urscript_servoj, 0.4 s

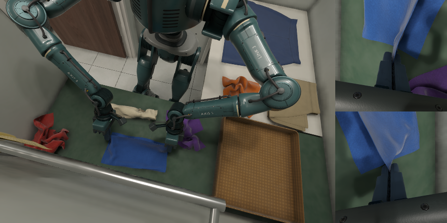R joints 92 14 -126 89 53 -45 -3, 548 -38 837, 51 11 -85, 84 18 52, 2. L joints 87 47 -122 112 38 -61 10, 481 235 835, 50 12 -86, -84 -19 -51, 2. Torso joints 415. Base. Camera 577 235 1530, -34 -11 -93, -41 91 5
servoj([1.6025, 0.2523, -2.1991, 1.5602, 0.9260, -0.7928, -0.0438]) # right
rq_move(251) # right
servoj([1.5208, 0.8242, -2.1238, 1.9614, 0.6701, -1.0692, 0.1831]) # left
rq_move(251) # left
set_torso([0.415])
set_base([0.000, 0.000, 0.0000])

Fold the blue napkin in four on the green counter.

servoj([1.4987, 0.2746, -2.1604, 1.5458, 0.8028, -0.8139, -0.0140]) # right
rq_move(255) # right
servoj([1.4392, 0.8028, -2.1353, 1.9370, 0.5606, -1.0574, 0.2593]) # left
rq_move(255) # left
